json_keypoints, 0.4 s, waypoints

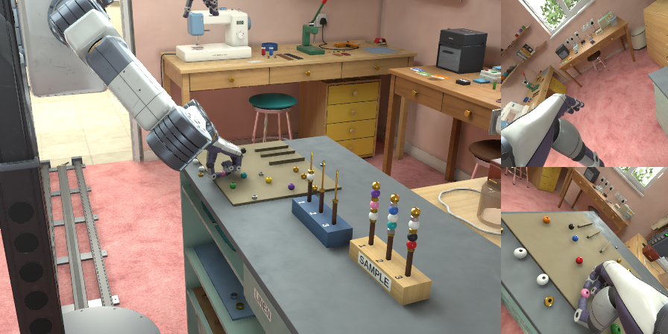R 406 -128 3, 0 0 -100, 96 28 0, 7, tips 17 30 106, 18 59 107, 6 44 74, -10 40 66, -21 39 60. L 500 375 385, 0 0 -100, -96 -29 0, 96, tips 15 12 123, 21 -106 124, 4 -106 125, -13 -107 122, -28 -104 102. Base. Camera -22 -1452 591, 33 87 -37, 93 -36 0
{"right": {"points": [405.6, -128.4, 123.3, 393.2, -132.0, 3.3, 419.0, -124.4, 3.4], "thumb": [17.4, 29.6, 106.3], "index": [18.4, 59.3, 107.2], "middle": [6.5, 43.6, 73.9], "ring": [-9.5, 40.3, 65.8], "little": [-21.1, 39.3, 59.5]}, "left": {"points": [500.2, 375.0, 504.8, 444.5, 358.2, 384.9, 555.6, 391.5, 384.7], "thumb": [15.0, 12.0, 123.1], "index": [21.1, -105.7, 124.2], "middle": [4.0, -106.2, 125.3], "ring": [-12.6, -106.9, 121.5], "little": [-28.2, -104.4, 102.2]}, "base": [0.0, 0.0, 0.000]}

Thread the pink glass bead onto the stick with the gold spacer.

{"right": {"points": [404.3, -128.3, 122.4, 395.2, -131.5, 2.3, 415.4, -125.7, 2.5], "thumb": [17.4, 34.2, 105.2], "index": [19.2, 56.5, 106.1], "middle": [6.5, 43.7, 68.4], "ring": [-9.5, 40.4, 60.5], "little": [-20.3, 39.9, 55.1]}, "left": {"points": [499.1, 374.6, 504.5, 443.6, 357.9, 384.6, 554.8, 390.9, 384.5]}}
